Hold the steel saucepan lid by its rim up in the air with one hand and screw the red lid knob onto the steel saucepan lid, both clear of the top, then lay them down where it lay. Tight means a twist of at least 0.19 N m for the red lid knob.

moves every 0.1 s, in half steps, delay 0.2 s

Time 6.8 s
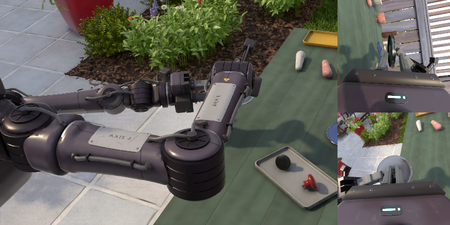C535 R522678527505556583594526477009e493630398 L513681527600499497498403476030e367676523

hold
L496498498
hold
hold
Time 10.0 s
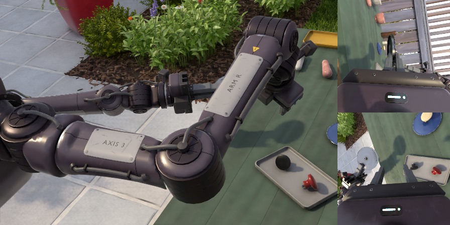C535 R540671488504585552561540431052e492628396 L512681527600498497498403477007e366677523

R510508476489514508500
R509508478489514508500e507482519 Le507496499
R510510476487514507500e504474518
R518514464483522508500e502466520
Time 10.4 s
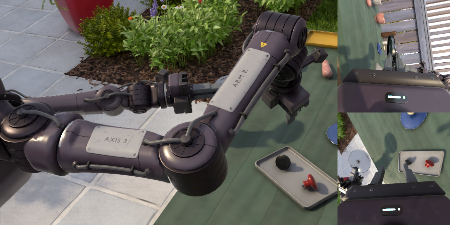C535 R543674483503590543550536421052e493627399 L512681527600498497498403477007e366677523

R521520461480526508500e504460524
R521522461479526509500e504462527
R521524458479526509500e505464534
R527542447471536511500e506468544
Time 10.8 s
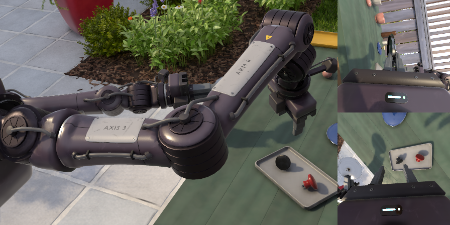C535 R548678476503595531534528410052e493619403 L512681527600498497498403477007e366677523

R534558437464546509500
R529570444466544508500
R521570458473534504500
R509554475486520500500
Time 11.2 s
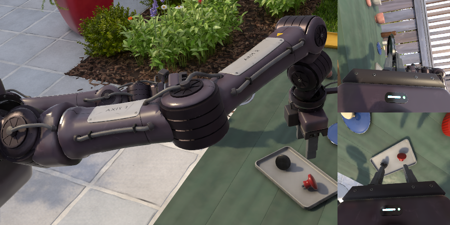C535 R555690464502600507503507400052e495615414 L512681527600498497498403477007e366677523

R502534490496506498500
R496514496
R496502498
hold
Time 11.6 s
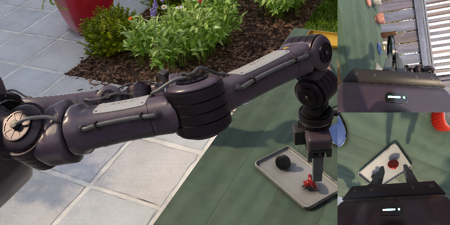C535 R556699461502600500494500400052e496617417 L512681527600498497498403477007e366677524

hold
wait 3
R493496498
hold
R496498498
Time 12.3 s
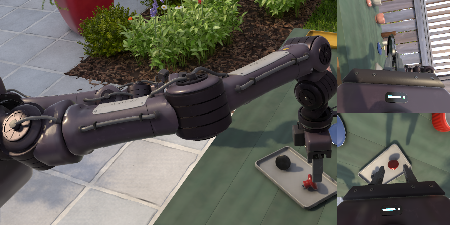C535 R556699461502600500494500400052e496617417 L512681527600498497498403477007e366677524

hold
hold
R497514500500496500496
R496532501500492500500
R496540501500492500500
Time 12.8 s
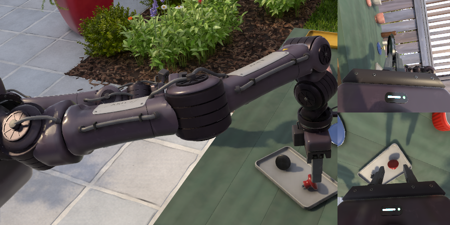C535 R556701461502600500495500400052e496617417 L512681527600498497498403477007e366677524

R496536501
R497526500
R497514500
R496506498
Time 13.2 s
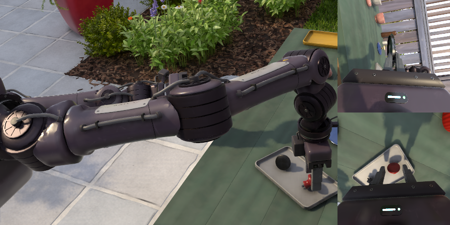C535 R556708462501600500499500400048e497620419 L512681527600498497498403477007e366677524

R496502498499500499460
R496500498499500499460
R496498498501500499463
hold
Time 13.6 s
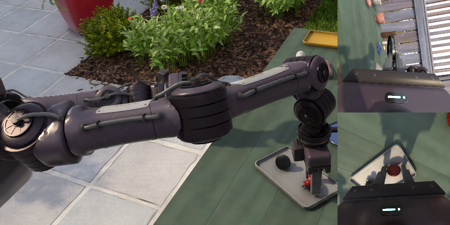C535 R556710462502600500499500400037e497620419 L512681527600498497498403477007e366677524

hold
hold
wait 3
R496478501
R494456506501496501500
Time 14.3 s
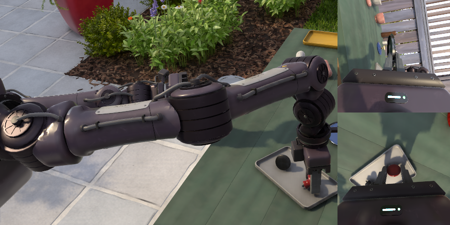C535 R556710462502600500499500400037e497620418 L512681527600498497498403477007e366677524

R485430520510486502500
R477414536521474502500
R471414547532462502500
R468424556540454501500
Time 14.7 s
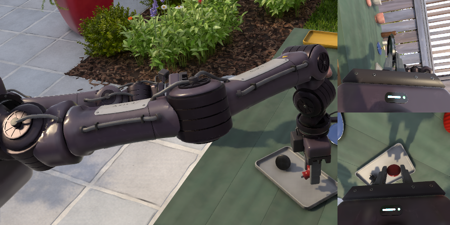C535 R554697466501600509510509401037e496617414 L512681527600498497498403477007e366677524

R466434563545450498500
R463440566547450494500
R463444566548452490500
R462448567550454485500
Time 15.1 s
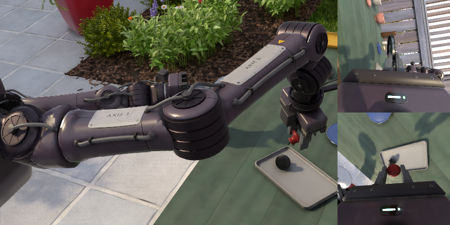C535 R548683478495593535540534415037e494620405 L512681527600498497498403477007e366677524

R462452567553456480500
R462456567554456476500
R460460566554460473500
R460464568554466470500
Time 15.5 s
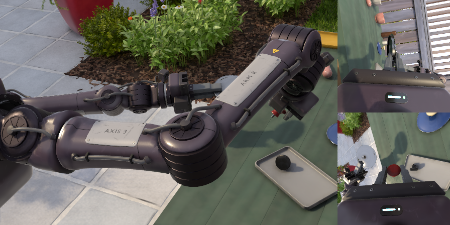C535 R541673493488575565570552452037e492626397 L512681527600498497498403477007e366677524

R460470568554470467500
R459474567556472466500
R458482568557476462500
R458490568555482462500
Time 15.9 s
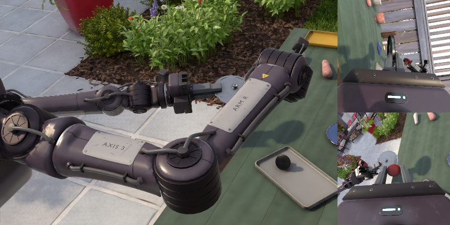C535 R533665508483548586590544494037e489632391 L512681527600498497498403477007e366677524

R459506559543488470500
R464522546530494479500
R474528531517498492500
R484524515
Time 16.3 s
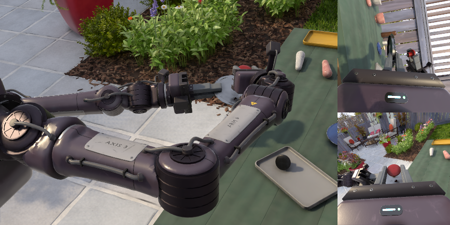C535 R524665522480520596597517517037e491631394 L512681527600498497498403477007e366677523

R490512504
hold
hold
hold
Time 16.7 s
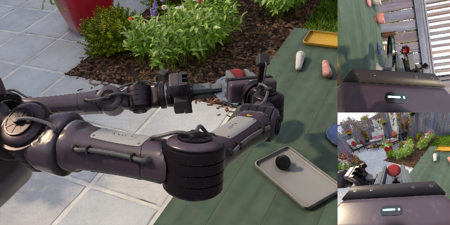C535 R522669526480516597597515518037e492630397 L512681527600498497498403477007e366677523

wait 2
R499498499
hold
R497498500
hold
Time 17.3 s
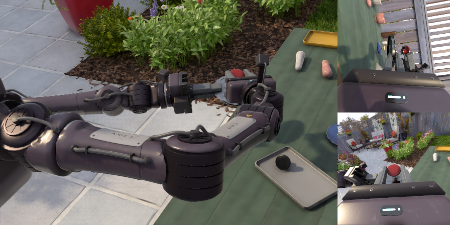C535 R522669526480516597597515518037e492630397 L512681527600498497498403477007e366677523

hold
hold
R497502500500500497500
R497506500
R497506500
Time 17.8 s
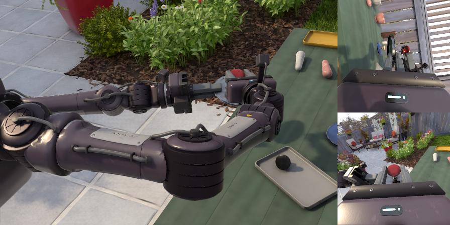C535 R522670526480516597597514518037e492630398 L512681527600498497498403477007e366677523

R496504498
R496502498
R494502500
R496502501
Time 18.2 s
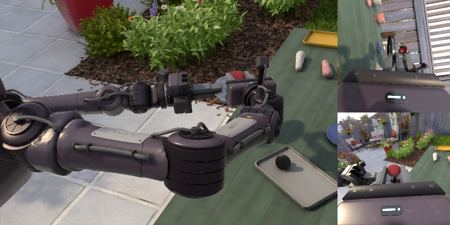C535 R522672526480516597597514518037e493630399 L512681527600498497498403477007e366677523

R497504500499502501500e500504503
R497502500497516503500e495508486
R499502499494530506500
R499500499491534505500
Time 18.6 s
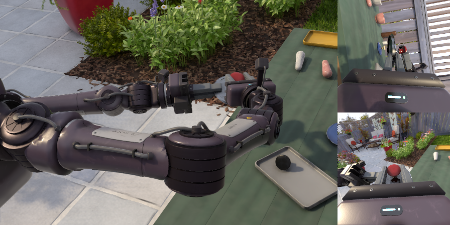C535 R522673527484517597598516513037e492631397 L512681527600499497498403477007e366677524

R499500499491534505500
R501502499493534507500
R501502499491534508500
R501502499491536508500
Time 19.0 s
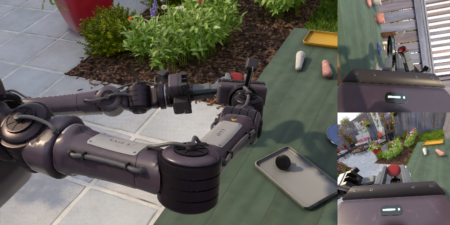C535 R522673526508522597597522487037e489632391 L512681527600498497498403477007e366677523

R499502499493534507500
R499502499493534507500
R499502499493532507500
R500498497494520503500
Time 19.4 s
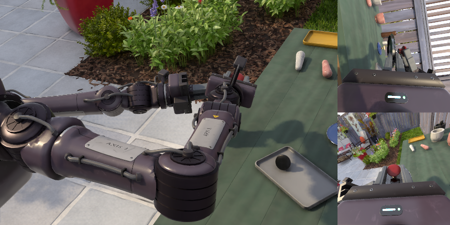C535 R523673526532528590588527461037e489632391 L512681527600498497498403477007e366677523

R500494497
R500492497
R499492499
R499492499
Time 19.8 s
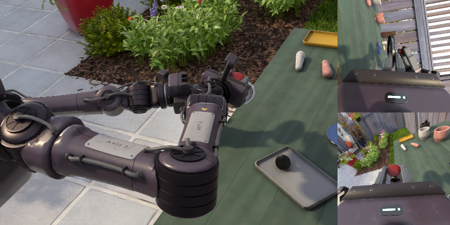C535 R523672526539531587584527453037e489632391 L512680527600498497497403477007e367677523

hold
hold
R496498498
R496502498500500500514
hold
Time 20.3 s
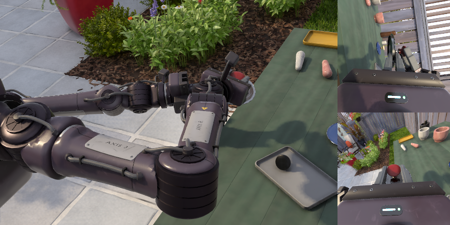C535 R523672526539531587584527452037e489632391 L512680527600498497497403477007e367677523

R497500500
hold
R496498498496498501500
R494500500480492511500
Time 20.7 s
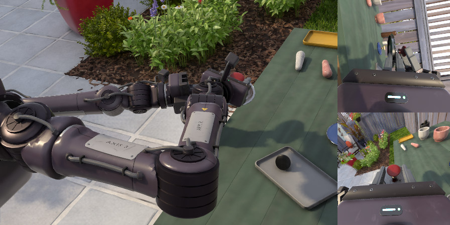C535 R523673526539531587584527452051e489632391 L512681527600498497498403477007e366677524

R496500501463486522500
R494502500448482530500
R496504496438480534500
R494502494437480535500
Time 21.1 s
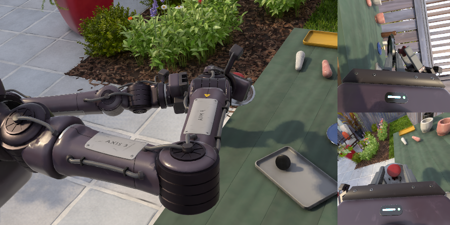C535 R523673526528551581584527454051e492629397 L512681527600498497498403477007e367677524

R493500496438480534500
R490500496440480533500
R492500494446482530500e487428657
R492500494454484525500e467432656
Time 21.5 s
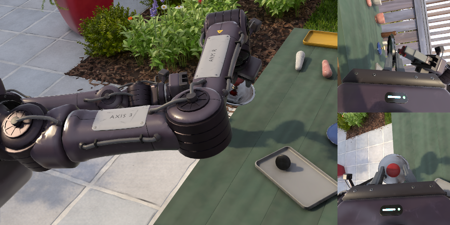C535 R523674525496589546584528454051e497615424 L512681527600498497498403477007e366677523

R494492497469490516500e462454625
Re477482566
hold
hold
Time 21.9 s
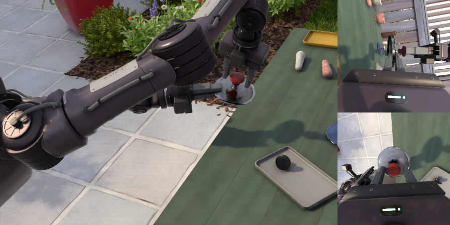C535 R522674525481595524584529454051e491605446 L512681527600498497498403477007e366677523

hold
hold
hold
R494500500
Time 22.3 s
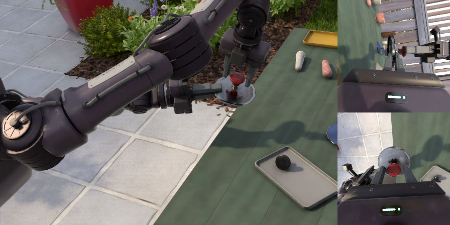C535 R522674525481595524584529454051e491605446 L512681527600498497498403477007e366677523

hold
hold
hold
R496498498500500500483
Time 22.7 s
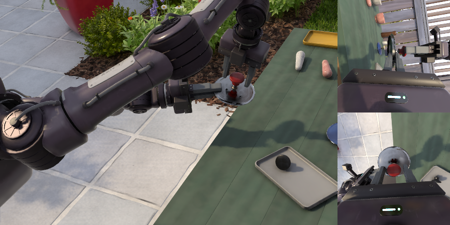C535 R522674525481595524584529454051e491605446 L512681527600498497498403477007e366677523

R497498497499506501500
R497498497491544511500e497502511
R497498497484584521500
R496498498478600524500e496500510
R496498498477604525500
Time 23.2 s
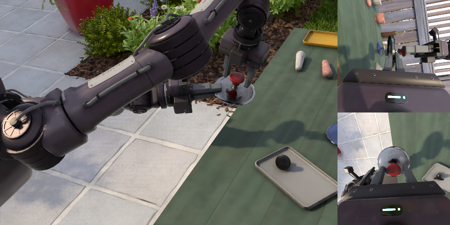C535 R522674525480595524569531434048e491606446 L512681527600498497498403477007e366677523

R494496500478606526500e497502511
R494500497480606525500e498498510
R496498496480604525500e497496508
R496498498478604526500
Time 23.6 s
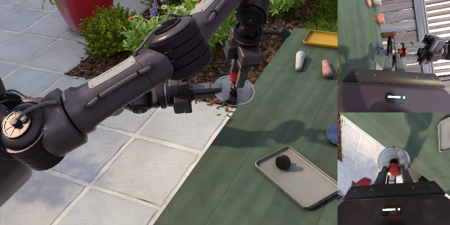C535 R522674525481595524485521403037e491605446 L512681527600498497498403477007e366677523

R496498498478604526500e497504514
R496498498478606526500e496496510
R496496498478606524500
R496498498480604525500e498504513
